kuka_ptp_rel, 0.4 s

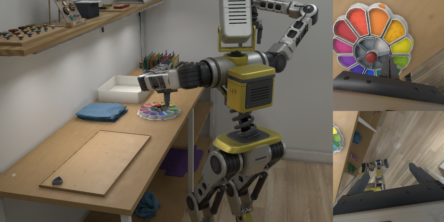R joints -7 127 31 106 -48 97 -149, 341 -317 1154, 0 0 -100, 0 -100 0, 110. L joints 73 15 -77 65 71 -90 34, 534 76 828, -1 1 -100, -26 -97 0, 1. Torso joints 374. Base. Camera -1305 1032 1588, 83 -43 -36, -47 -88 -2

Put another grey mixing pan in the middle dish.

R: PTP_REL {A1 -0.05, A2 0.04, A3 0.01, A4 -0.03, A5 0.01, A6 -0.02, A7 -0.01}
L: PTP_REL {A1 -0.68, A2 -0.21, A3 -0.20, A4 -0.66, A5 -0.45, A6 0.79, A7 -0.36}
L: GRIP(0.0)
